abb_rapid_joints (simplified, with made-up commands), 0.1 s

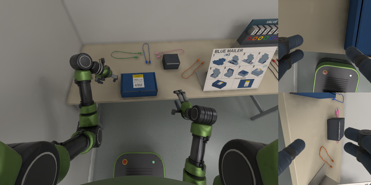R joints 11 -22 143 10 -96 -20, 456 -220 949, 89 21 -41, 40 9 91, 55, tips 0 -37 145, 12 35 147, -12 35 146. L joints 5 17 117 43 -113 107, 563 194 972, 27 4 -96, 5 -100 -3, 60, tips 0 39 146, 12 -38 147, -12 -38 147. Torso joints 585. Base. Head 0 58. Camera 101 0 1576, 53 0 -85, 0 -100 0
T_ROB_R: MoveAbsJ [10.6,-22.1,142.6,10.0,-96.4,-20.4], v10, fine, tool0;
T_ROB_R: g_MoveTo 55.0;
T_ROB_R: Set_thumb [0.0,-36.8,145.3];
T_ROB_R: Set_index [11.5,35.5,146.6];
T_ROB_R: Set_middle [-11.5,35.1,146.2];
T_ROB_L: MoveAbsJ [4.7,17.0,117.0,42.9,-112.8,106.9], v10, fine, tool0;
T_ROB_L: g_MoveTo 59.9;
T_ROB_L: Set_thumb [0.0,39.2,145.6];
T_ROB_L: Set_index [11.5,-38.0,146.9];
T_ROB_L: Set_middle [-11.5,-37.6,146.8];
Set_torso [585.1];
Set_base [0.0,0.0,0.0];
Set_head [0.1,58.1];

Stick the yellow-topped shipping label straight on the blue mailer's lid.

T_ROB_R: MoveAbsJ [11.2,-22.3,142.8,10.1,-96.2,-20.4], v40, fine, tool0;
T_ROB_R: g_MoveTo 55.7;
T_ROB_R: Set_thumb [0.0,-37.1,145.3];
T_ROB_R: Set_index [11.5,35.7,146.7];
T_ROB_R: Set_middle [-11.5,35.5,146.2];
T_ROB_L: g_MoveTo 60.4;
T_ROB_L: Set_thumb [0.0,39.5,145.6];
T_ROB_L: Set_index [11.5,-38.5,146.9];
T_ROB_L: Set_middle [-11.5,-37.4,146.8];
Set_base [-0.1,0.1,0.0];
Set_head [0.0,58.0];
